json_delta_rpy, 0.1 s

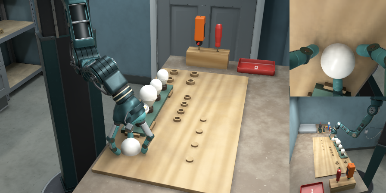R 523 18 30, 0 0 -100, -79 -62 0, 71, tips 0 -44 152, 38 22 152, -38 22 152. Base. Camera 1313 -286 642, -81 36 -47, 42 91 -3

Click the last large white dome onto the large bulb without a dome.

{"arm": {"grip": 0.42}}
